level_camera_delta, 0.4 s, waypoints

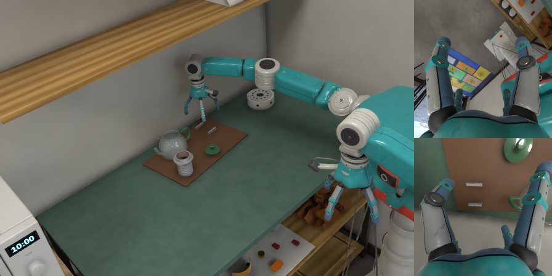R -134 972 1538, 1 100 1, -99 1 -11, 119, tips 0 -66 123, 95 0 110, 0 66 123, -95 0 109. L 255 765 740, 0 100 0, -55 0 84, 126, tips 0 73 123, 73 0 123, 0 -73 123, -73 0 123. Base. Camera 1109, -7 59 81, 99 12 0

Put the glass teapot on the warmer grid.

R502499501500500500501t500500500i502500499m500500500r499500500 L502499501 B521500504
